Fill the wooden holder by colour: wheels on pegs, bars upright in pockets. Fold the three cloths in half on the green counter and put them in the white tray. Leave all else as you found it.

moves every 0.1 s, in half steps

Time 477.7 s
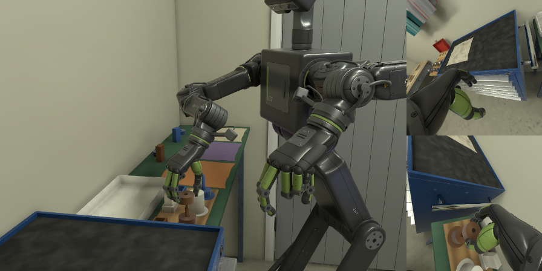C516 R482607472500600500417500444040t516518624i524573625m506574626r490543556l478542551e486560562 L532577396499600500590500543064t515493625i524414625m506414625r490460566l478461560e628524427

hold
hold
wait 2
R504496504
hold
hold
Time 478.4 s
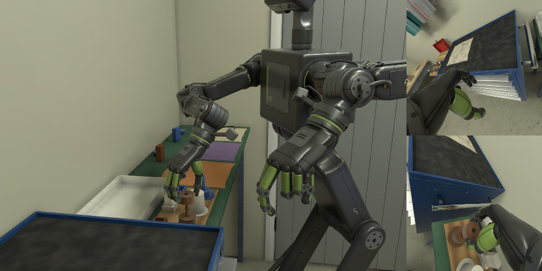C516 R482607473500600500417500444040t516518624i524573625m506574626r490543556l478542551e486560563 L532577396499600500590500543064t515493625i524414625m506414625r490460566l478461560e628524427

hold
R502498504
R504500504
R504502502
R504506502
R502508502
R502508502
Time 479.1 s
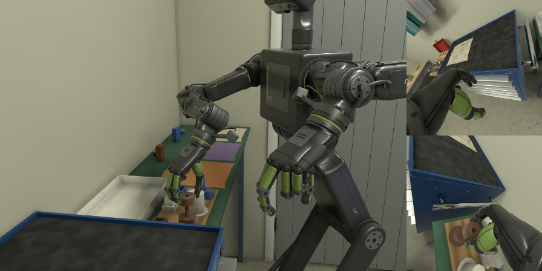C516 R482608473500600500417500444040t516518624i524573625m506574626r490543556l478542551e486561563 L532577396499600500590500543064t515493625i524414625m506414625r490460566l478461560e628524427

R502508504
R502510502
R502510502
R502510502
R502510504
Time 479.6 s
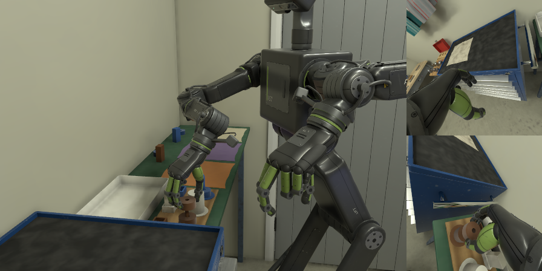C516 R482612473500600500417500444040t516518624i524573625m506574626r490543556l478542551e487563563 L532577396499600500590500543064t515493625i524414625m506414625r490460566l478461560e628524427

R502508504
R502510502
R502510502
R502510502
R502510504
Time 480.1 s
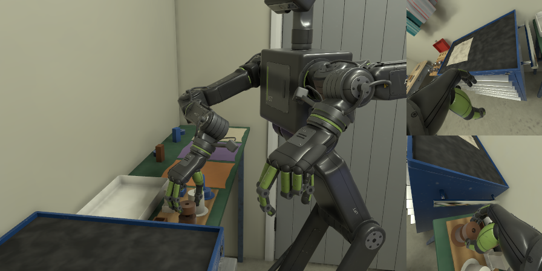C516 R482615473500600500417500444040t516518624i524573625m506574626r490543556l478542551e487565563 L532577396499600500590500543064t515493625i524414625m506414625r490460566l478461560e628524427

R502510504e500498496
R502508504
hold
Rm499492497r500500499
hold
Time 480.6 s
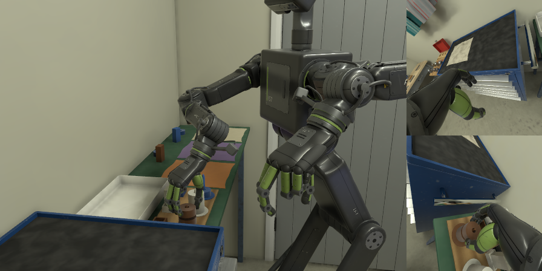C516 R482616473500600500417500444040t516518624i524573625m506574626r490543556l478542551e487565563 L532577396499600500590500543064t515493625i524414625m506414625r490460566l478461560e628524427

hold
Rt500508499i499496499m500495499
Rt500502500i500499500m500499500
Rt500498500i500502500m500502500
Rt500496500i500503500m500503500
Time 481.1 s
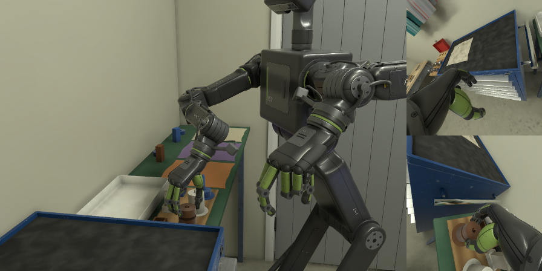C516 R482617473500600500417500444042t516517624i524574626m506575626r490543556l478541551e487565563 L532577396499600500590500543064t515493625i524414625m506414625r490460566l478461560e628524427

R502498502t500493500i500508500m500507500r500500501l500500501
Rt499491500i500511500m500510500r500497503l501498503
Rt499494500i500508500m500508500r500498506l500498505
Rm500504500r500499504
Rr500500503
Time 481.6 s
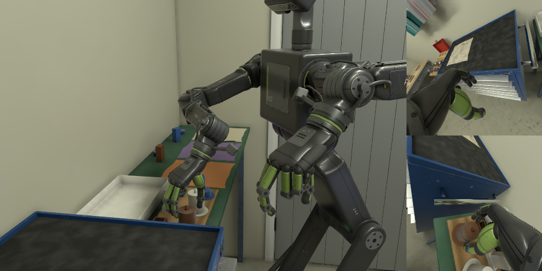C516 R482617473500600500417500444061t515509624i524585626m506585626r490541561l478539555e487565563 L532577396499600500590500543064t515493625i524414625m506414625r490460566l478461560e628524427

Rr500500502l500501503
hold
Rr500500502l501500502
Rr500500502
Rr500500502l500500501
Rr500500502l500500501
R502492502
